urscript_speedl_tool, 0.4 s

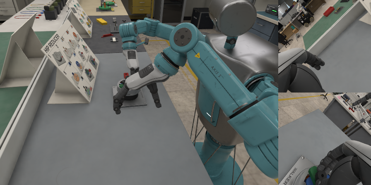R -10 462 737, 0 100 1, 12 1 -99, 13, tips 11 32 124, 23 59 125, 7 62 126. L 9 348 417, -1 100 0, 99 1 17, 96, tips 15 12 123, 21 -106 124, 4 -106 125. Base. Camera 1409, 2 58 81, 100 -3 0

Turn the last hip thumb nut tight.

speedl(in_tool([0.001, -0.001, 0.001, 0.00, 0.00, 0.70]), a=5) # right
rq_move(254) # right
set_thumb([0.003, -0.007, 0.006]) # right
set_index([0.000, 0.000, 0.000]) # right
set_middle([0.002, 0.006, 0.005]) # right
speedl(in_tool([0.000, 0.000, 0.000, 0.00, 0.00, 0.00]), a=5) # left
rq_move(0) # left
set_thumb([0.000, 0.000, 0.000]) # left
set_index([0.000, 0.000, 0.000]) # left
set_middle([0.000, 0.000, 0.000]) # left
set_base([0.000, 0.000, 0.000])
